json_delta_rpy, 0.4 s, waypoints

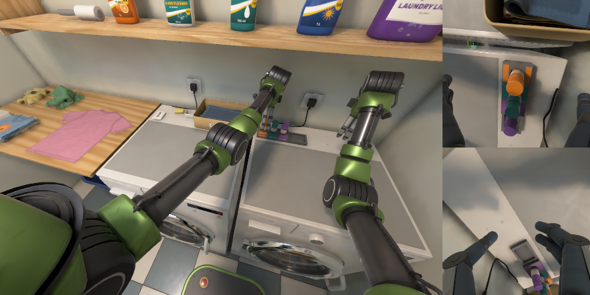R 748 -340 139, 0 0 -100, -90 43 0, 62, tips 0 -40 145, 12 39 146, -12 39 146. L 802 -18 91, -8 2 -100, 100 1 -8, 126, tips 0 102 128, 12 -99 131, -12 -101 130. Base. Camera 113 20 583, 66 19 -73, 27 -96 0

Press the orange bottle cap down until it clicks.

{"right": {"position": {"x": 0.0, "y": 0.2, "z": 0.2}, "grip": 0.50, "thumb": {"thumb_x": 0.0, "thumb_y": 0.3, "thumb_z": 0.0}, "index": {"index_x": 0.0, "index_y": 0.1, "index_z": 0.0}, "middle": {"middle_x": 0.0, "middle_y": 0.2, "middle_z": 0.0}}, "left": {"position": {"x": -0.4, "y": 0.0, "z": -13.5}, "rotation": {"roll": 0.0, "pitch": -0.7, "yaw": 0.0}, "thumb": {"thumb_x": 0.0, "thumb_y": 1.2, "thumb_z": -1.1}, "index": {"index_x": 0.0, "index_y": -2.3, "index_z": -2.0}, "middle": {"middle_x": 0.0, "middle_y": -1.4, "middle_z": -1.0}}, "base": {"forward": 0.0, "left": 0.1, "turn_left": 0.0}}
